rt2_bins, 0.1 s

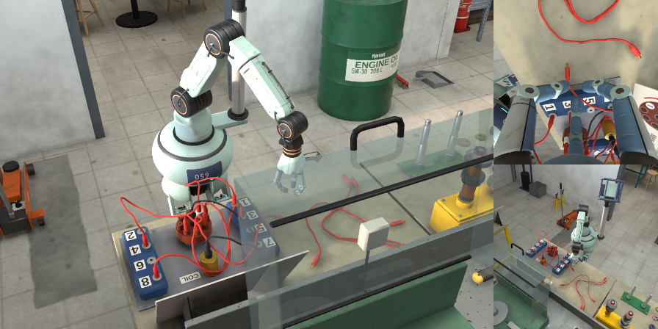R 444 191 173, 2 1 -100, 75 -66 1, 23, tips 0 -20 144, 17 10 144, -16 10 144. Base. Camera 1617 -423 1280, -74 29 -60, 38 92 -3

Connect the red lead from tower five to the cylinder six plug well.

0 128 129 126 129 127 159 211 128 121 131 136 133 132 120 133 132 128 128 128
